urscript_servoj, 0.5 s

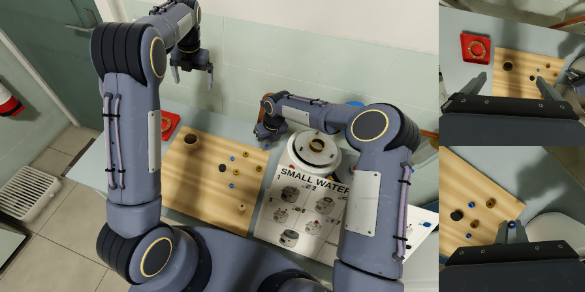R joints -13 70 16 67 -41 59 7, 561 17 107, 0 0 -100, 63 -78 0, 16. L joints -8 41 -26 61 -3 77 -7, 582 316 312, 0 0 -100, 7 -100 0, 110. Torso joints 588. Base. Head 20 56. Camera 41 26 810, 53 19 -83, 34 -94 0
servoj([-0.2255, 1.2213, 0.2801, 1.1623, -0.7141, 1.0267, 0.1143]) # right
rq_move(217) # right
servoj([-0.1418, 0.7227, -0.4516, 1.0619, -0.0531, 1.3397, -0.1150]) # left
rq_move(0) # left
set_torso([0.588])
set_base([0.000, 0.000, 0.0000])
set_head([0.3453, 0.9705])

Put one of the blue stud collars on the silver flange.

servoj([-0.1853, 1.0199, 0.3302, 1.1142, -0.6445, 1.2524, -0.0239]) # right
rq_move(240) # right
servoj([-0.1420, 0.7229, -0.4516, 1.0608, -0.0532, 1.3405, -0.1148]) # left
set_head([0.3426, 0.9696])
